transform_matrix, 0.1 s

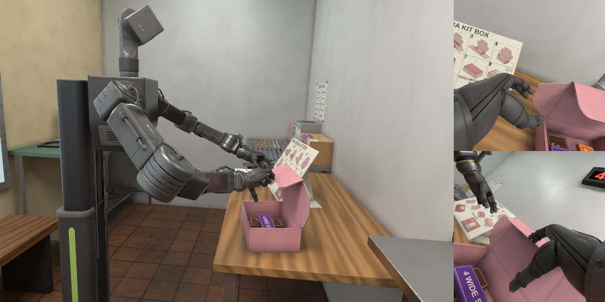R 520 -70 187, 59 40 -70, 58 40 71, 81, tips 13 -11 103, 20 87 105, 6 87 106, -9 34 55, -18 33 50. L 569 161 200, 34 -77 -54, -91 -41 0, 44, tips 13 -11 104, 20 -68 105, 5 -67 105, -9 -33 55, -18 -33 50. Base. Camera 314 -1077 503, 7 98 -19, 100 -6 4
right matrix: -0.567 0.576 0.589 0.520 0.824 0.402 0.400 -0.070 -0.006 0.712 -0.702 0.187; gripper: 0.081; thumb: 0.013 -0.011 0.103; index: 0.020 0.087 0.105; middle: 0.006 0.087 0.106; ring: -0.009 0.034 0.055; little: -0.018 0.033 0.050
left matrix: 0.221 -0.914 0.340 0.569 -0.495 -0.405 -0.769 0.161 0.840 0.002 -0.542 0.200; gripper: 0.044; thumb: 0.013 -0.011 0.104; index: 0.020 -0.068 0.105; middle: 0.005 -0.067 0.105; ring: -0.009 -0.033 0.055; little: -0.018 -0.033 0.050
base: 0.000 0.000 0.000

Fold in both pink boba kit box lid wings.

right matrix: -0.539 0.630 0.558 0.494 0.838 0.340 0.426 -0.082 0.079 0.698 -0.712 0.214; thumb: 0.013 -0.011 0.104; index: 0.020 0.089 0.104; middle: 0.005 0.085 0.106
left matrix: 0.222 -0.914 0.339 0.570 -0.496 -0.405 -0.768 0.161 0.840 0.002 -0.543 0.199; index: 0.020 -0.069 0.105; little: -0.017 -0.033 0.050
